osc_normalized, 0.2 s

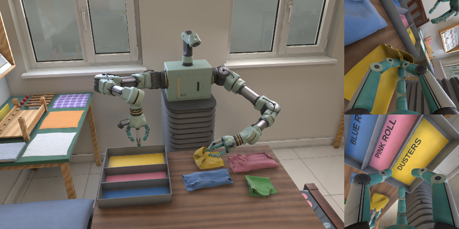R 495 -336 188, 0 0 -100, -100 1 0, 50, tips 0 -33 146, 29 16 147, -28 17 147. L 486 26 74, -1 -95 -31, 0 -31 95, 3, tips 0 3 147, 10 -7 147, -12 -7 147. Base. Camera 1727 -331 973, -88 12 -47, 14 99 -2

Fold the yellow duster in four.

[0.000, 0.000, 0.000, 0.000, 0.000, 0.000, 0.30, 0.000, 0.000, 0.000, 0.000, 0.000, 0.000, 0.000, 0.000, 0.000, -0.001, 0.003, -0.001, -0.003, -0.014, 0.000, 1.00, 0.000, 0.000, 0.000, 0.000, 0.000, 0.000, 0.000, 0.000, 0.000, 0.000, 0.000, 0.000]
